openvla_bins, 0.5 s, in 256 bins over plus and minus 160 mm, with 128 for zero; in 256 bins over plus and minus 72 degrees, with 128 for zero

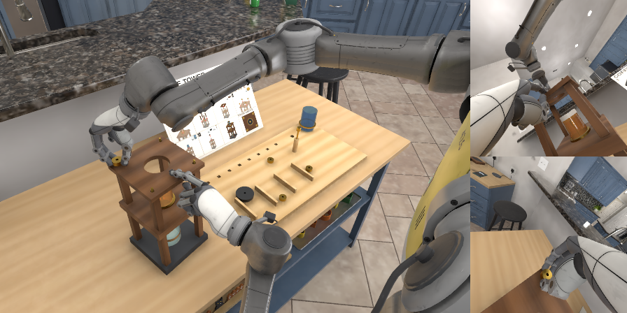R -272 6 774, -2 77 64, -97 -16 17, 15, tips 16 35 134, 25 66 135, 7 66 134, -11 45 63. L -121 102 777, -76 7 64, 40 83 39, 0, tips 27 -85 102, 31 -119 130, 5 -44 70, -11 -40 63. Base. Camera 836, 2 -76 -65

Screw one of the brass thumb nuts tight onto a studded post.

129 130 127 126 193 183 42 128 115 133 130 136 130 129 133 130 128 128 129 128 129 128 128 128 128 0 128 128 128 128 130 128 128 128 128 128 128 128 128 128 128
